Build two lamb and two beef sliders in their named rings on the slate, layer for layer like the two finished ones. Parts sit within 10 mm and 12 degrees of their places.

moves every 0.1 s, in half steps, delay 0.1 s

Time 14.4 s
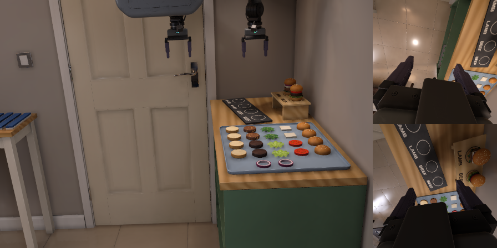C518 R580574719500600500600500497094e610449680 L488569713500600500600500498094e437445721

hold
B499501496
B497504487
B495507475
B493511463
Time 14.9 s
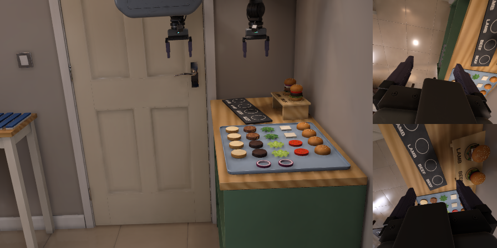C518 R581574716500600500600500495094e610449677 L489569712500600500600500495094e438445721

B490514452
B488517442
B487519435
B487521430
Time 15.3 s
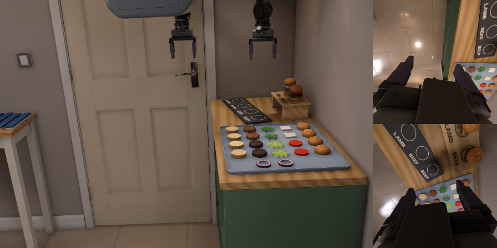C518 R586574694500600500598500479094e609449653 L495569705500600500598500479094e445445722

B486522426
B485522426
B486522427
B487521431
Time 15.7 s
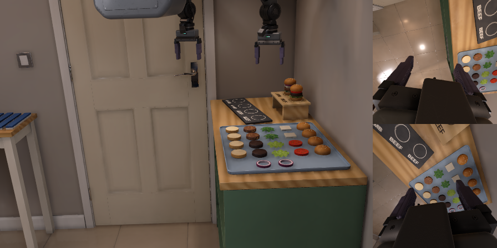C518 R587574662500600500590500457094e600449618 L500569693500600500590500457094e456445722

B488519437
B489516444
B491513453
B493510465
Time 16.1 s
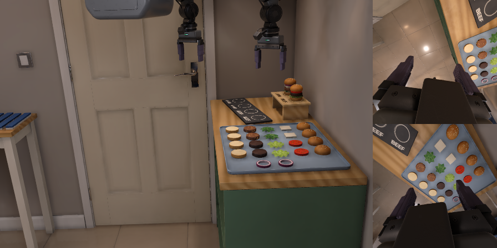C518 R582574636500600500581500441094e586449588 L503569683500600500581500441094e465445719

B495507477
B498503489
B499500495
B500499493
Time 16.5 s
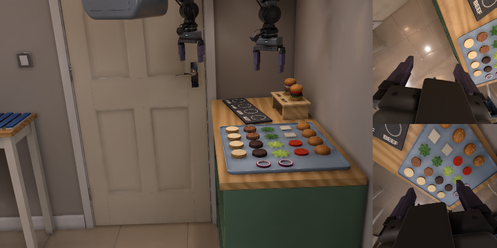C518 R579574628500600500577500436094e578449578 L503569680500600500577500436094e468445718

B499499487
B499498479
B499497472
B498496466
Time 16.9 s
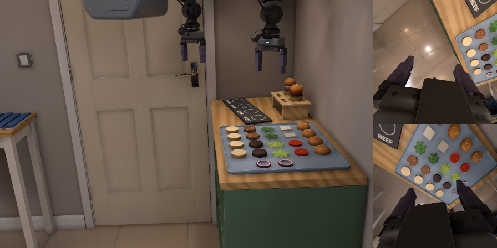C518 R579574620500600500573500432094e577449572 L506569677500600500574500432094e472445716

B497496460
B497495455
B497495449
B497494444
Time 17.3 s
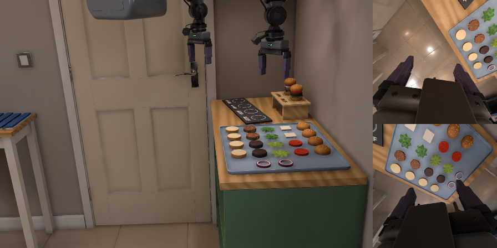C518 R579574601500600500564500423094e570449555 L513569666500600500564500423094e484445710

B497493440
B497493435
B496493431
B496492427
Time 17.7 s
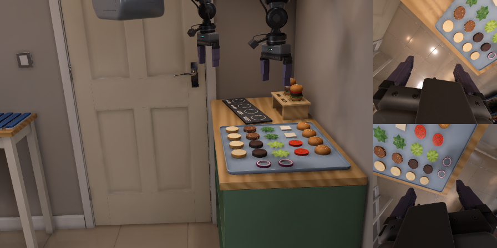C518 R573574572500600500548500412094e556449530 L522569649500600500548500412094e501445699

B496492425
B495492423
B495492421
B495491419
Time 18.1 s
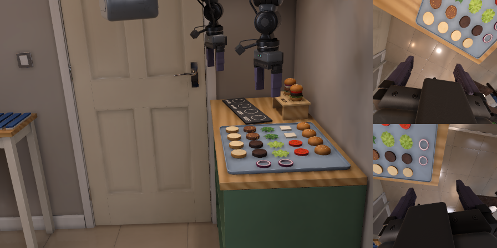C518 R558574540500600500526500403094e532449503 L526569626500600500526500403094e518445680

B496491418
B496491418
B495492418
B495492419
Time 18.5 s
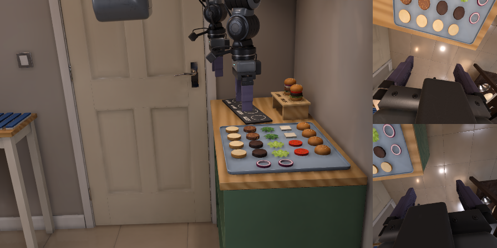C518 R535574510500600500500500400094e500449480 L526569601500600500501500400094e531445655

B495492420
B496491423
B496492425
B496492428
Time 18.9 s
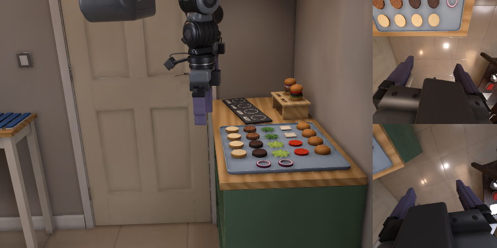C518 R505574487500600500476500403094e464449467 L519569578500600500476500403094e537445629

B496493431
B496493435
B497493439
B497494444
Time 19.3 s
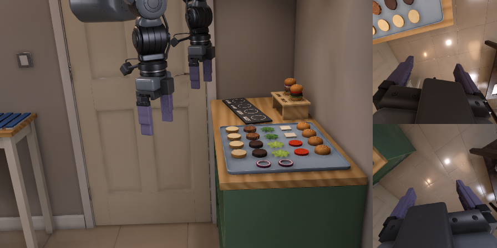C518 R476574474500600500456500410094e431449463 L509569561500600500456500410094e538445606

B497495449
B497495454
B498496460
B498496466
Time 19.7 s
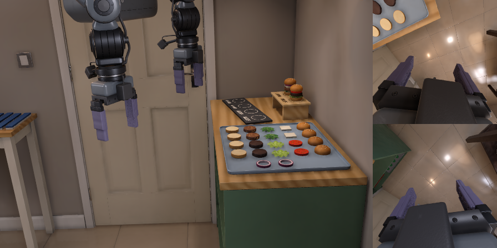C518 R453574469500600500443500418094e406449465 L499569549500600500443500418094e534445589

B499497473
B499498479
B499499486
B500499492
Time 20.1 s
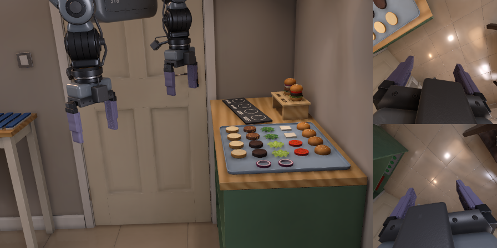C518 R442574468500600500436500423094e393449468 L494569544500600500437500423094e531445579

hold
hold
hold
hold
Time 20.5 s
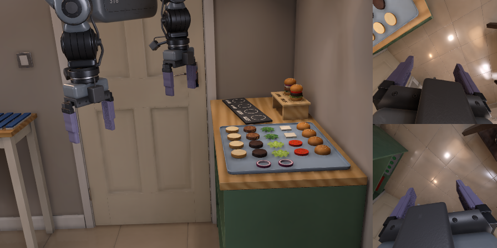C518 R441574468500600500436500423094e391449468 L493569543500600500436500423094e531445578

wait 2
L496502500
L490502497498498504500
L484504496496496507500
L477506497498494508500
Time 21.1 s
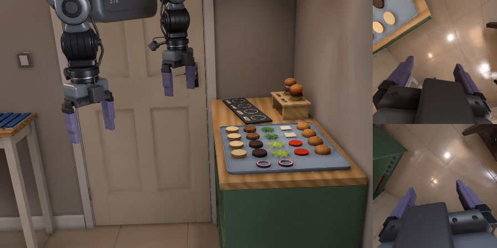C518 R440574467500600500436500423094e391449468 L492569543499600499436499423094e531445578

L469508495497492510500
L462510491495490513500e520530502
L457510491493488517500e525536504
L451508489492484519500e523538503
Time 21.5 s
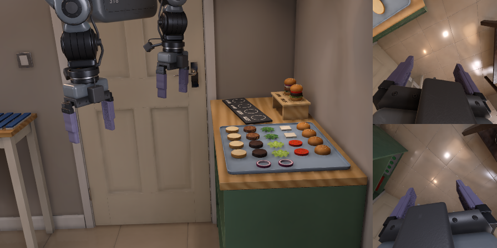C518 R441574467500600500436500423094e391449468 L484572541490599495443490419094e535452578

L443506487493482521500e523544503
L442506485494480524500e524546506
L439502483493476526500e523552508
L435498481493474526500e525558509
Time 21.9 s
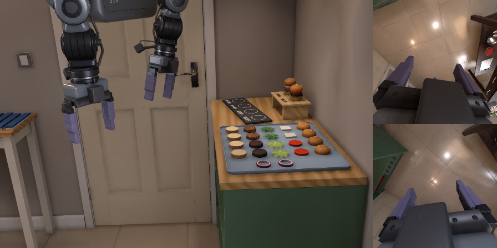C518 R441574467500600500436500423094e391449468 L473573539476596489456479413094e539459579

L434496478494470528500e524562511
L438494476495466531500e525566516
L441488475497464535500e527572521
L445484472499460536500e525576525
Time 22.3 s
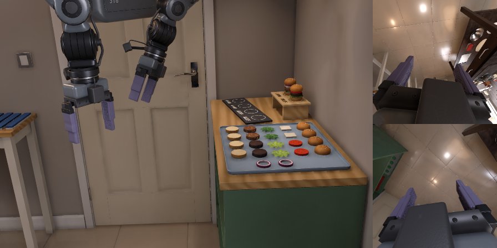C518 R440574467500600500436500423094e391449468 L459572534460589477483468407094e544473581

L451484469501456537500e519584528
L459482466502452538500e516586534
L468482467504450539500e511588538
L479484468506446540500e508588543
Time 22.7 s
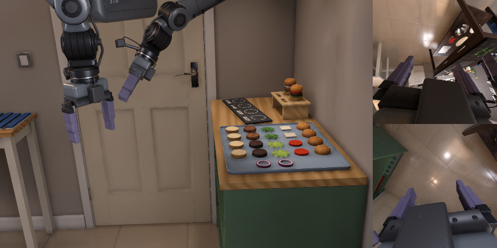C518 R441574467500600500436500423094e391449468 L448568527447575461524469408094e548491587

L490486467509444541500e504588548
L504490468514442542500e498590554
L511496472517438544500e492590557
L513496475518436546500e484586559
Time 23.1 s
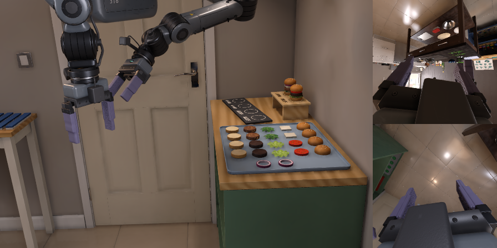C518 R441574467500600500436500423094e391449468 L446565519447562443568491427094e549511597

L517494477520434552500e476584562
L518488480523432558500e468582560
L516478479524432565500e458580557
L519464474524430574500e449574552
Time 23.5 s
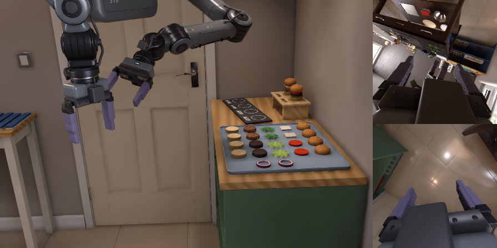C518 R441574467500600500436500423094e391449468 L450564514457553427590533471094e543529610

L531450467521426579500e442568548
L554438459517424582500e434564546
L587432456511420581500e429560543
L627438459508418573500e427552538
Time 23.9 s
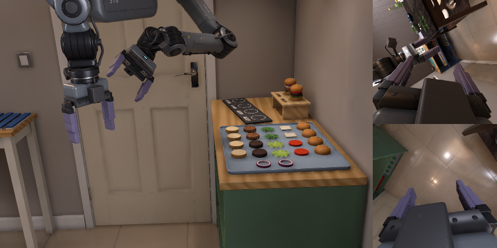C518 R440574468500600500436500423094e391449468 L457553507473545415554580525094e530545622

L657454471507420563500e429544534
L675474492507424554500e431536531
L679498517510428549500e436528529
L679520542514430546500e439522528
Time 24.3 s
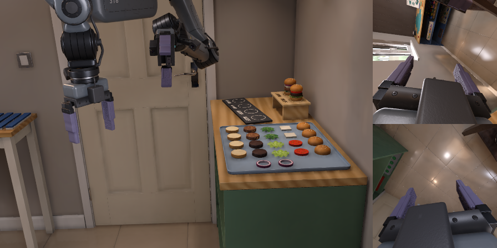C518 R441574467500600500436500423094e391449468 L490544502505544411487589543094e514555630

L671542567514430546500e443518530
L658560590515432547500e446514532
L641574610516434545500e451510532
L622584627517436544500e453508532
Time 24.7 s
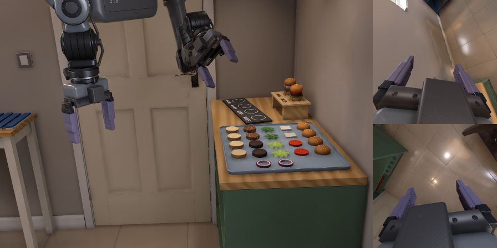C518 R440574467500600500436500423094e391449468 L527553517530561427435569531094e498560637

L598590642517438544500e457504534
L579590652518440542500e462500536
L559586655518444537500e466498538
L543582660518448535500e467498539
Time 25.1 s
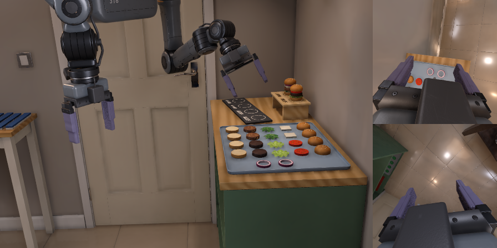C518 R440574468500600500436500423094e391449468 L549573549534581452408539499094e484561644

L530574659517452532500
L517564653517458527500
L507556647516462525500
L499548640515466522500e479492534
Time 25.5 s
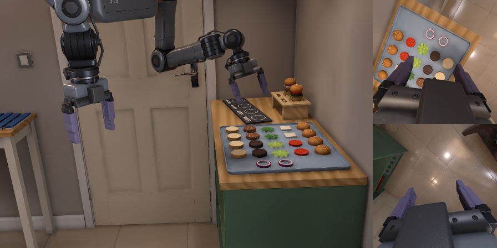C518 R440574467500600500436500423094e391449468 L556590584525593475407516467094e474560650

L492538632514468521500e484492534
L490530624511472517500e482492529
L485524612510476515500
L482518601509478512500
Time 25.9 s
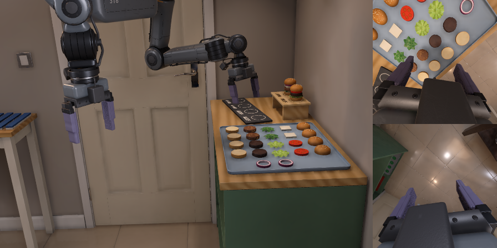C518 R441574468500600500436500423094e391449468 L554599615514598489416505445094e468558656

L481514590508480511500
L480510578508484511500e489492521
L481508569507486508500e494492524
L483504561505486507500
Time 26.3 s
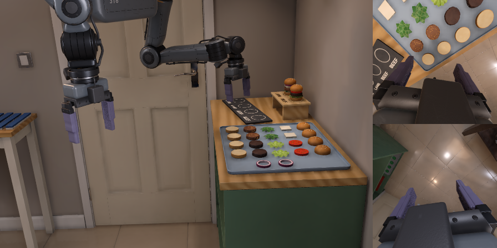C518 R440574467500600500436500423094e391449468 L549603636505600496426501433094e463556660

L483504548503488506500
L487502536503492504500
L489502528503494504500
L494500519
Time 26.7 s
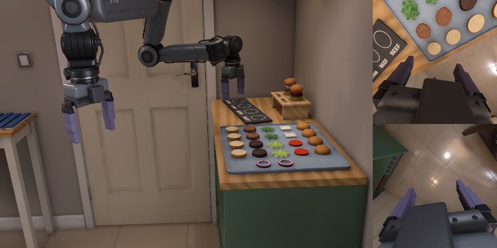C518 R441574467500600500436500423094e391449468 L545604647501600499432500427094e460555662

L498500508502498501500
hold
hold
hold
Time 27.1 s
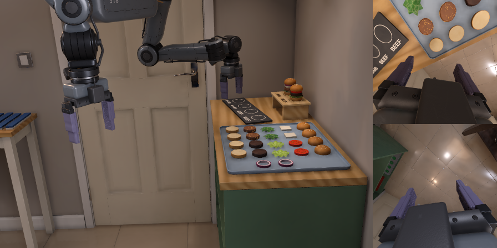C518 R441574467500600500436500423094e391449468 L544604650500600500434500425094e460555663

R500508500e500508500 L500508500e503508504
R500522500e500522500 L500522500e503522504
R500536500e500536500 L500536500e500536500
R500546500e503544499 L500546500e499542493
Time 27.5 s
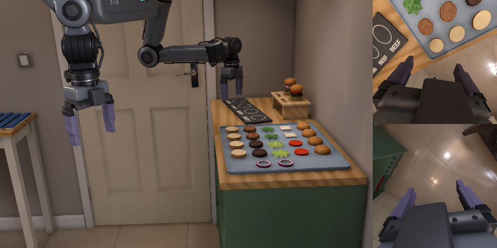C518 R441578467500600500436500423094e391453468 L544607650500600500434500425094e460559663

R500552500e505548496 L500552500e499544488
R500546500e503544499 L500546500e498542495
R500542500e500540500 L500540500e500542500
R499538502e497540501 L502538501e501540503
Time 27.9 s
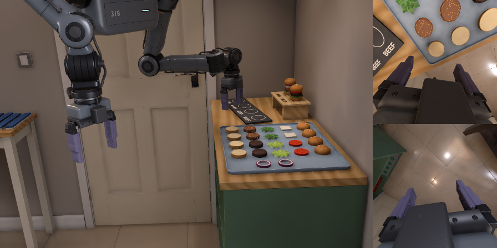C518 R441588467500600500436500423094e392461468 L544617649500600500434500425094e460567661

R500538500e498540499 L502538501e502540501
R502538501e500538500 L500538500e500540500
R500540500e500540500 L500540500e499540502
R500536500e497538501 L500536500e502540505
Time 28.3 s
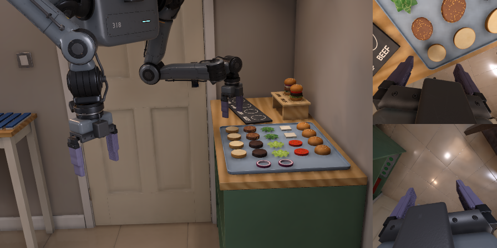C518 R441596468500600500436500423094e392470468 L544626650500600500434500425094e460576661

R500526500e494532503 L500526500e502538513
R500512500e494518503 L500514500e501522510
R500504500 Le501506503
hold
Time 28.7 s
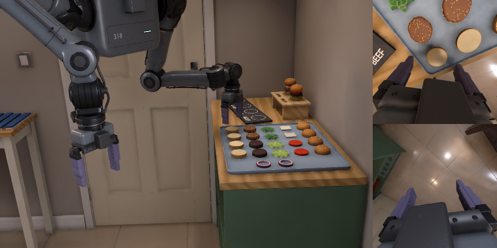C518 R440602468500600500436500423094e390477469 L544632650500600500434500425094e460583664

hold
hold
L498514499500500500475
L497528496
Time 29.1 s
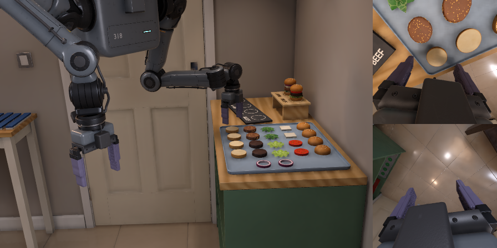C518 R441602468500600500436500423094e391477468 L544632650500600500434500425094e460583662

L496532495
L497528496
L498518499
L500506500
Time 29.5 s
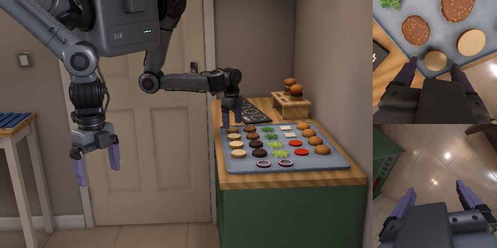C518 R441602467500600500436500423094e391477468 L544638649500600500434500425071e459584657

hold
hold
hold
hold
L500516500498498499497
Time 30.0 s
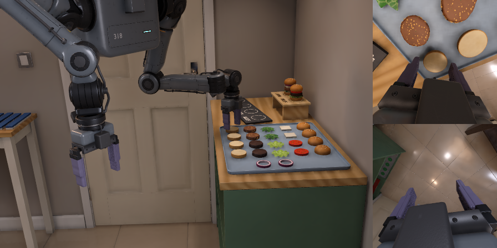C518 R441602467500600500436500423094e391477468 L544639649500600500434500425069e459584657

L500530500498498499496
L499528497
L500518500
L501508503502500501497
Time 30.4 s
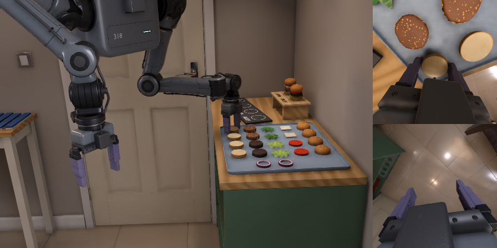C518 R441602467500600500436500423094e391477468 L544644649500600499434500425065e458585650

L498502499500500500500
L500500500500500500497
hold
L500500500500500500497
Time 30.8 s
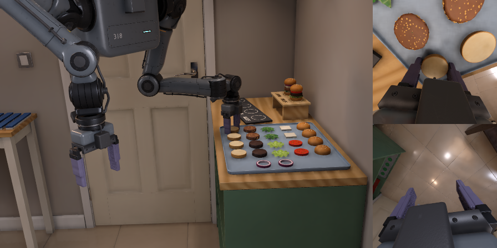C518 R440602467500600500436500423094e391477468 L543644649500600500434500425059e458585649

hold
L500500500500500500497
hold
hold
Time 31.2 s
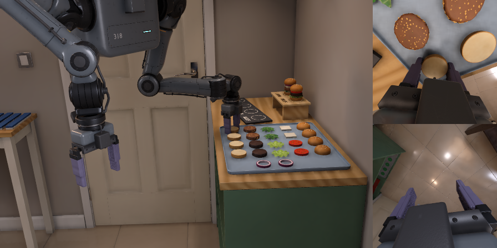C518 R441602467500600500436500423094e391477468 L543644649500600500434500425055e458585649

L500498500
L500490500500500500497
L500480500500500500496
L502474501500500500508
L500476500500502500508
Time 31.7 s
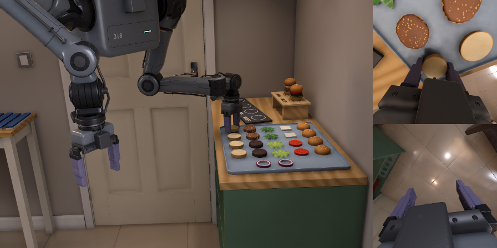C518 R441602467500600500436500423094e391477468 L544642649500600500434500425053e458584652

L500486500
L498496499500500500508
hold
L500500500
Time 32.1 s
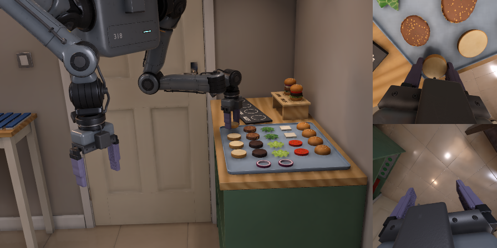C518 R441602467500600500436500423094e391477468 L544639649500600500434500425052e458584656

hold
hold
L503500520500500500508
L507500545e509504484
L514498571500498500500e519508478
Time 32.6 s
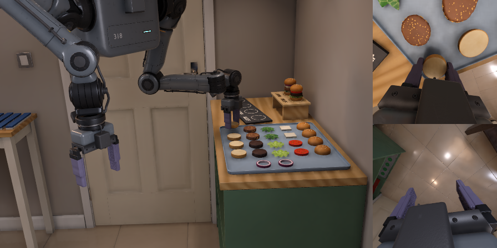C518 R441602467500600500436500423094e391477468 L544639650500600500434500425050e458584655

L520498593500496500500e528512477
L521500604500494500500e539514482
L522498607502494501508
L522498607503496499500
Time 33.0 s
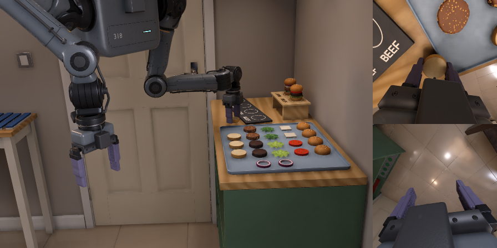C518 R441602467500600500436500423094e391477468 L547639670500600499436499423050e465587650

L522498607501496498500
L521498604500494500500
L522498607502494501500
L521498609503496499500
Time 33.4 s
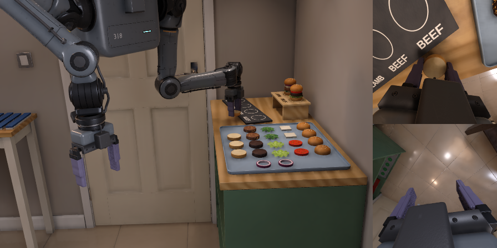C518 R441602467500600500436500423094e391477468 L552638693500600499439499421049e478589651

L522498607503496499500
L523498605502494501500
L522498607
L522498607503496499500
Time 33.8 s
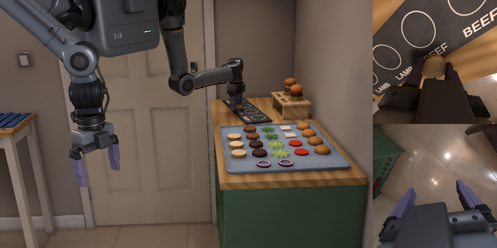C518 R441602467500600500436500423094e391477468 L556638717500600499442499418049e493587659

L520498606503494499500
L521498604500494500500
L522498607502496501500
L521498604503496499500e567442570
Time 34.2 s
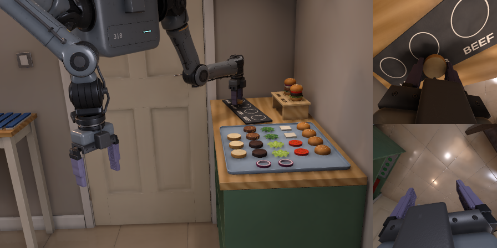C518 R441602467500600500436500423094e391477468 L561638744500600499445499416049e512578675

L518502596503494499500
L515508581502494501500
L510512562502496501500
L506518535
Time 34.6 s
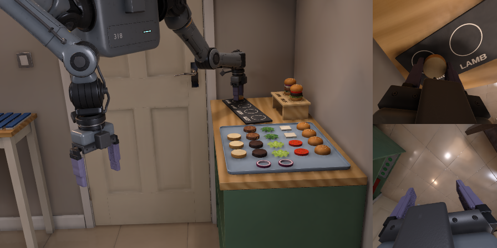C518 R441602468500600500436500423094e391477468 L565639762500600499448499414049e522566687

L502520513
L501514503
hold
hold
